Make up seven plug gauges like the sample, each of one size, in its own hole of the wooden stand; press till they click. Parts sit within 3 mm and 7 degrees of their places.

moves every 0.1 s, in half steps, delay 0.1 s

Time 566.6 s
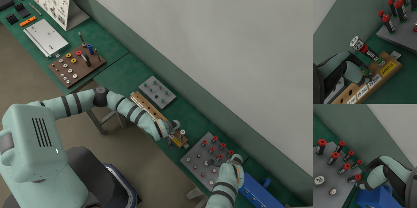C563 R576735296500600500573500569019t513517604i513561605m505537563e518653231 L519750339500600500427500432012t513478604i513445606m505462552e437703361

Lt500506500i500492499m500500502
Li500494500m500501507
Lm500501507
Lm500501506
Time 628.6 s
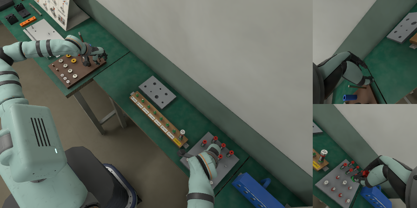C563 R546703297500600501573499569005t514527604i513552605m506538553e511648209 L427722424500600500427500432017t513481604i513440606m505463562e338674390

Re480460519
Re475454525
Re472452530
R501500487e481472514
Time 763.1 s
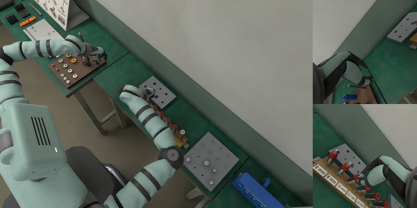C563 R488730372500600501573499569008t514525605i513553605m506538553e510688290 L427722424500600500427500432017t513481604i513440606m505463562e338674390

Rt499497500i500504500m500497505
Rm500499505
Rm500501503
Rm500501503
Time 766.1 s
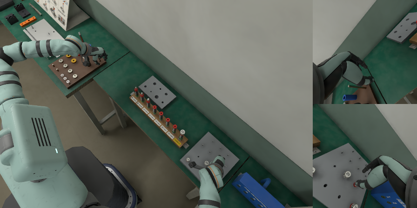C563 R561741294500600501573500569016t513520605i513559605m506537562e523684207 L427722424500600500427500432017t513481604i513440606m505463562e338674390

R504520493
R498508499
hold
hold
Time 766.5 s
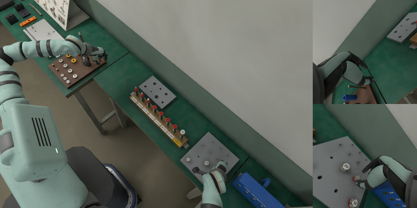C563 R564747291500600501573500569016t513520605i513559605m506537562e523686206 L427722424500600500427500432017t513481604i513440606m505463562e338674390

hold
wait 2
R497496501
hold
R497498501
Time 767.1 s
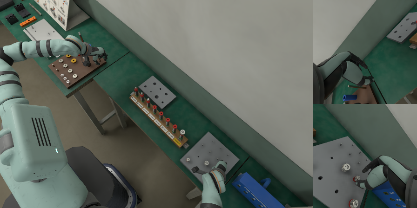C563 R563746292500600501573499569016t513520605i513559605m506537562e523686206 L427722424500600500427500432017t513481604i513440606m505463562e338674390

hold
hold
R497512496
R498528495t500501500i500499500
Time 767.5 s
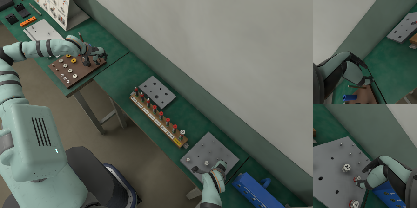C563 R563747292500600501573499569016t513520605i513559605m506537562e523686207 L427722424500600500427500432017t513481604i513440606m505463562e338674390

R499520497t500506499i500495499m500500499
R498506499t500501500i500499500m499500500
R498500499
Ri500501500m500500501
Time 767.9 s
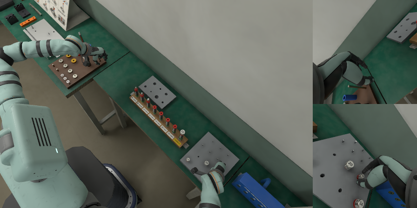C563 R563751292500600501573500569012t513522604i513557605m505537562e523688207 L427722424500600500427500432017t513481604i513440606m505463562e338674390

hold
Rt500505500i500495500
Ri500496500
Rt500505500i500496500
Rt500505500i500495500
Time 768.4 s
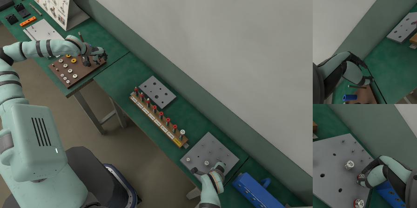C563 R563751292500600501573499569007t513526605i513554605m505537562e523688207 L427722424500600500427500432017t513481604i513440606m505463562e338674390

Rt500504500
Ri500495500
Rt500499500i501495500
Rt500504499i500497499
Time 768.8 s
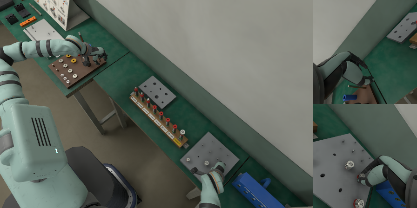C563 R563751292500600501573499569003t513527605i513549606m505537563e523688207 L427722424500600500427500432017t513481604i513440606m505463562e338674390

Rt501509497i501494497m500500498
Rt501514496i501491496m500500497
Rt501512496
Ri502490497m500500497
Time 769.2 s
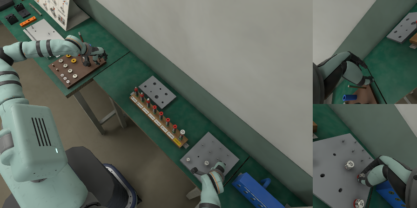C563 R563751292500600501573500569001t513529604i513549605m505537560e523688207 L427722424500600500427500432017t513481604i513440606m505463562e338674390

hold
Rm500500497
hold
R498488499
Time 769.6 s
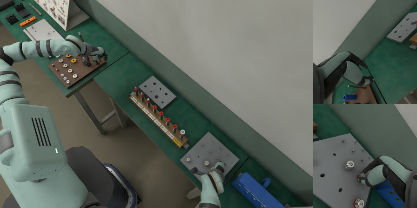C563 R563751292500600501573500569001t513530604i514549606m506537557e523688207 L427722424500600500427500432017t513481604i513440606m505463562e338674390

R498472499m500500498
R496456500
R494442503
R479438518t501510497m500500498
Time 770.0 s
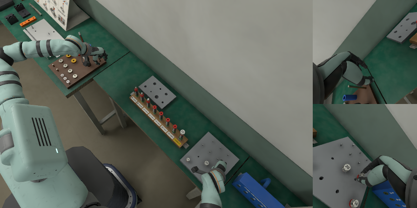C563 R563744292500600501573499569001t513530604i514549606m506537555e523686206 L427722424500600500427500432017t513481604i513440606m505463562e338674390

R455442544
R439444560
R435446567m500501499
R435448567
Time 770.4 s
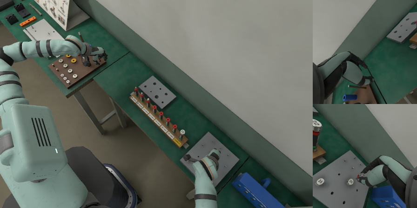C563 R553732302500600501573499568001t513530604i514549606m506537554e525683210 L427722424500600500427500432017t513481604i513440606m505463562e338674390

R434448566
R432448565
R434450566e514488578
R433458568
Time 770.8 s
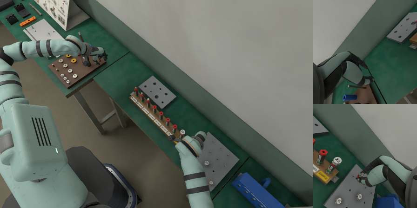C563 R538721318500600501573499568001t513530604i514549606m506538553e529683224 L427722424500600500427500432017t513481604i513440606m505463562e338674390

R428470572
R427484574
R427494574
R427498574
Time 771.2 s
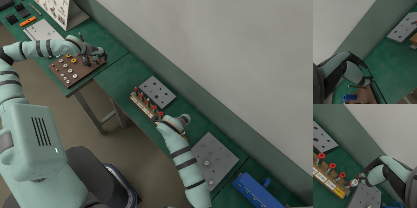C563 R523716335500600500573500568001t513530604i514549606m506538553e530681244 L427722424500600500427500432017t513481604i513440606m505463562e338674390

R425498573
R425498573
R428498572
R434506566
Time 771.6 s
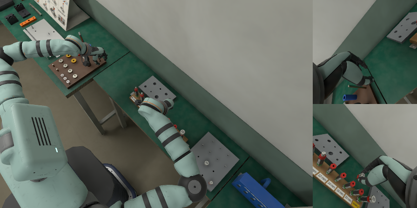C563 R506717352500600500573500568001t513530604i514549606m506538553e525680266 L427722424500600500427500432017t513481604i513440606m505463562e338674390

R441516557t502510497i501489496
R460526540
R482534515
R497530501
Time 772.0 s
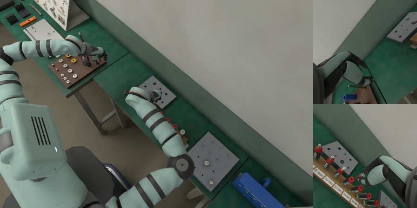C563 R496722364500600500573500568001t514529604i513549605m506538553e517681282 L427722424500600500427500432017t513481604i513440606m505463562e338674390

R500516496
R500504496
hold
hold
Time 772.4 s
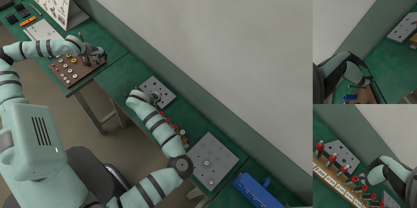C563 R495725364500600501573500569001t514529604i513549605m506538553e517684282 L427722424500600500427500432017t513481604i513440606m505463562e338674390

hold
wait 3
R502496496
R503496495
hold
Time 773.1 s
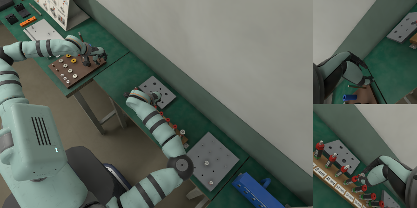C563 R496725364500600501573499569001t514529604i513549605m506538553e517684282 L427722424500600500427500432017t513481604i513440606m505463562e338674390

hold
hold
R498500499
R499504502
R500508500
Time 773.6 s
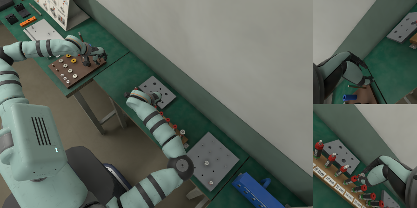C563 R496726363500600501573499569001t514529604i513549605m506538553e517684282 L427722424500600500427500432017t513481604i513440606m505463562e338674390

R499508497t500510497
R499506497
R499504497
hold
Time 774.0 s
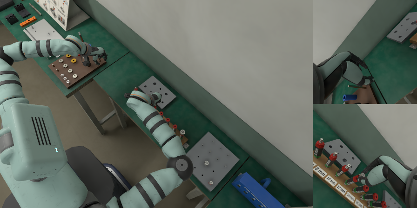C563 R496728364500600501573500569001t514529604i513549605m506538553e517686282 L427722424500600500427500432017t513481604i513440606m505463562e338674390

hold
hold
R500504496t500515494i503484493
R501510494t501520492i504480490
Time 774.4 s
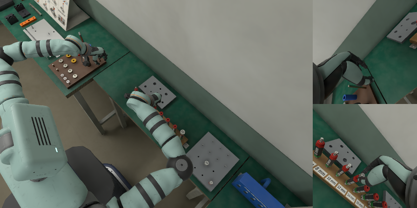C563 R496729364500600501573499569001t513529604i513549605m506538553e517686282 L427722424500600500427500432017t513481604i513440606m505463562e338674390

R501512494
R501512494t502521492i504480491
R498510495
R500512496
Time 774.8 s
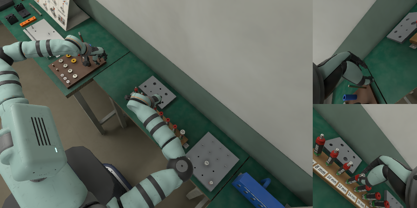C563 R496731363500600501573499569001t513530604i513548605m506538553e517688281 L427722424500600500427500432017t513481604i513440606m505463562e338674390

R501514498
hold
R500506496
R500498496
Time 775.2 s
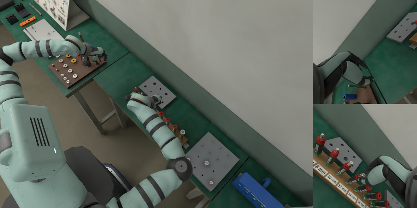C563 R496731363500600501573499569000t513530604i513548605m506538553e517688281 L427722424500600500427500432017t513481604i513440606m505463562e338675390

R499490497
R499482497
R500482496
hold
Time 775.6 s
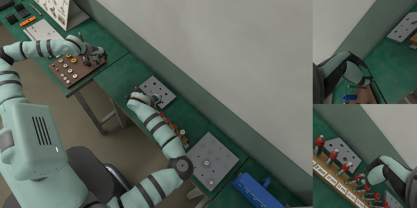C563 R496729363500600501573499569001t513530604i513548605m506538553e517686281 L427722424500600500427500432017t513481604i513440606m505463562e338674390

hold
hold
hold
R498504499
R498510499t501516494i503484493
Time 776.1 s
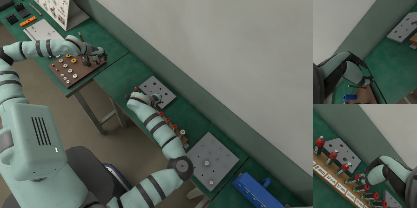C563 R496729363500600501573499569001t513530604i513548605m506538553e517686281 L427722424500600500427500432017t513481604i513440606m505463562e338674390

R499506497t500505498i501495498
Rt500499500i500501500
Rt500499500i500501500
Rt500499500i500502500
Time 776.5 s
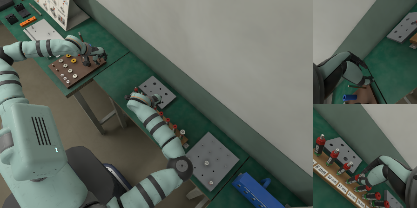C563 R496731363500600501573499569003t513528605i513549605m506538553e517687282 L427722424500600500427500432017t513481604i513440606m505463562e338674390

Rt500498500i500502500
Rt500494500i499505500m500500501
Rt500492500i499508500m500501503
Rm500499505
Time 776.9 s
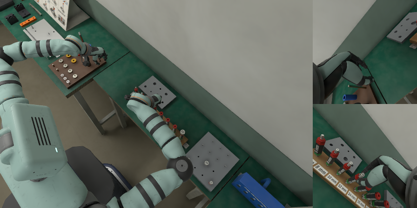C563 R496731363500600501573499569009t513524605i513554605m506538553e517687282 L427722424500600500427500432017t513481604i513440606m505463562e338674390

Rm500497505
Rt500499500m500499505
Rm500500504
hold
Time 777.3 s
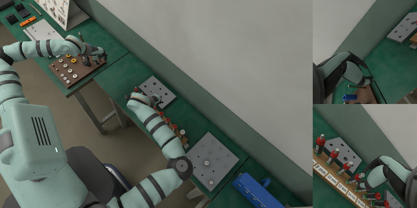C563 R496731363500600501573499569016t513519605i512559605m506536560e517687282 L427722424500600500427500432017t513481604i513440606m505463562e338674390

hold
R507476488t500499500i500501500m499500501
R517458473
R535466449m500500501
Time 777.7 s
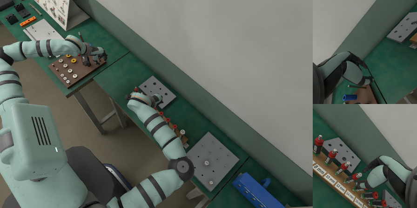C563 R497728362500600501573499569016t512519605i512560605m505536562e518686281 L427722424500600500427500432017t513481604i513440606m505463562e338674390

R552482426
R561494415
R564498412
R564498414
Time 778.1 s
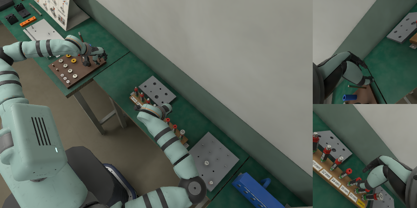C563 R509724346500600502573499569017t512519605i512560605m505536562e526684265 L427722424500600500427500432017t513481604i513440606m505463562e338674390

R562498413
R562500413
R562502413
R564510414
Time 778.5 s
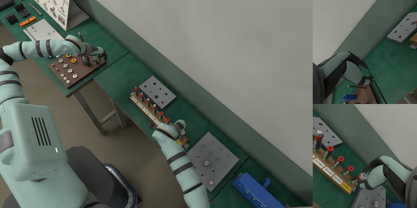C563 R523725327500600502573499569017t512519605i512560605m505536562e530683242 L427722424500600500427500432017t513481604i513440606m505463562e338674390

R563518416
R560526417
R559530418
R558530420
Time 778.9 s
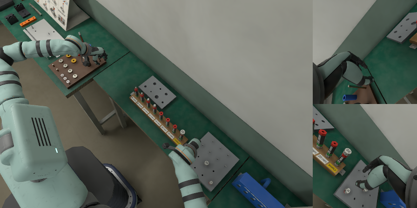C563 R538731306500600501573499569017t512519605i512560605m505536562e526681215 L427722424500600500427500432017t513481604i513440606m505463562e338674390

R558530420
R559530418
R558530420
R552530426
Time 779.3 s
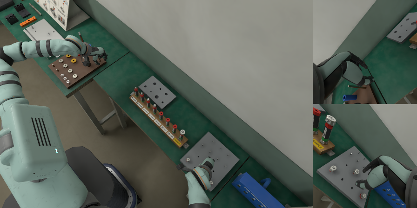C563 R551738288500600501573499569017t512519605i512560605m505536562e520675201 L427722424500600500427500432017t513481604i513440606m505463562e338674390

R546528438
R528530461
R511530481
R502520492
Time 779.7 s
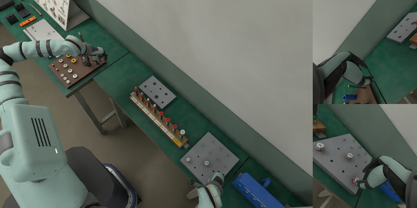C563 R558745279500600501573499569017t512519605i512560605m505536562e517674197 L427722424500600500427500432017t513481604i513440606m505463562e338674390

R499506497
hold
hold
R498498499
R498500499
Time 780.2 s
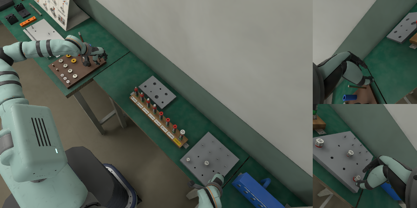C563 R558747279500600501573499569017t512519605i512560605m505536562e517675197 L427722424500600500427500432017t513481604i513440606m505463562e338674390

R498514499
R497528501t500502500i500498500
R497520501t501505499i501496499m500500499
R498506499t500501500i500498500m499500500
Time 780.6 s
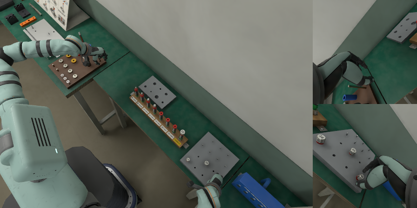C563 R558751279500600501573500569016t512519605i513560605m505536562e518677198 L427722424500600500427500432017t513481604i513440606m505463562e338674390

hold
hold
Rt500502500i500498500
Rt500505500i500495500m501500500
hold
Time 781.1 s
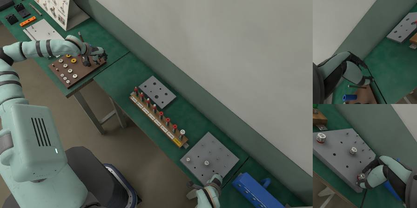C563 R558751279500600501573499569014t513521605i513558605m505536562e518678198 L427722424500600500427500432017t513481604i513440606m505463562e338674390

Rt500505500i500495500
Rt500505500i500495500
Rt500505500i501495500
Rt500499500i501495500
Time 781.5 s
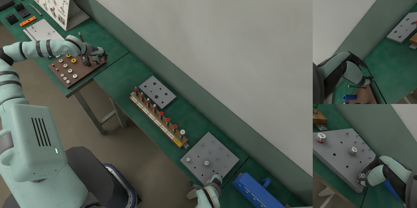C563 R558751279500600501573499569006t513526605i513552605m506536562e518678198 L427722424500600500427500432017t513481604i513440606m505463562e338674390

Rt500502499i500498499
Rt501507498i501495498m500500499
Rt501512496i501492497m500500497
Rt501513496i501490497
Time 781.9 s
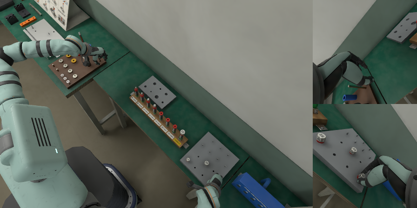C563 R558751279500600501573500569004t513526605i513550605m506536562e518678198 L427722424500600500427500432017t513481604i513440606m505463562e338674390

Rm500500497
Rm500500497
Ri502490496
Rm500500497
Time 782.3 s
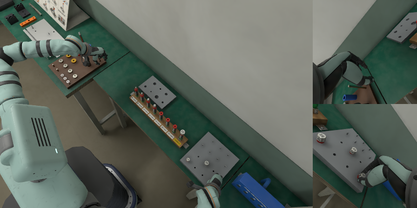C563 R558751279500600501573499569003t513528604i513550605m506536558e518678198 L427722424500600500427500432017t513481604i513440606m505463562e338674390

hold
hold
Rm500500498
R497498501
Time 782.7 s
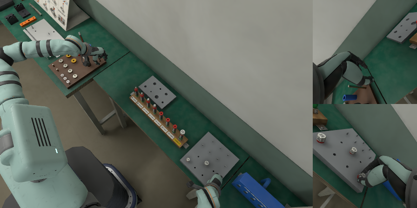C563 R558752279500600501573500569003t513528604i514549605m506537555e518678198 L427722424500600500427500432017t513481604i513440606m505463562e338674390

hold
Rm500501499
hold
hold
R498480499
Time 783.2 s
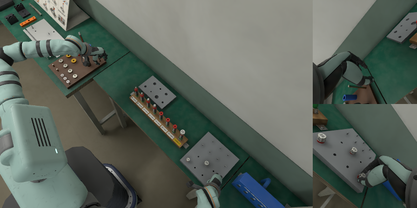C563 R558752279500600501573499569003t513528604i514549605m506537553e518678198 L427722424500600500427500432017t513481604i513440606m505463562e338674390

R498462499
R496448503
R491440509
R476438528
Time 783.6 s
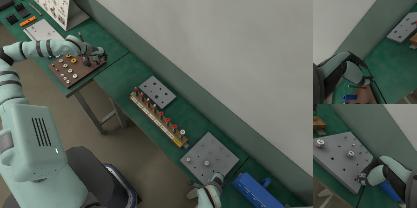C563 R558743280500600501573499569003t513528604i514549605m506538553e517673197 L427722424500600500427500432017t513481604i513440606m505463562e338674390

R458440552
R449448568
R445452575
R445454575
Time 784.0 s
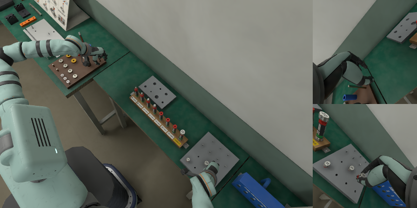C563 R548731292500600501573499569003t513528604i514549605m506538553e521676204 L427722424500600500427500432017t513481604i513440606m505463562e338675390

R443456574t502511497m500500499
R442456576
R442454576e526504585
R442456576
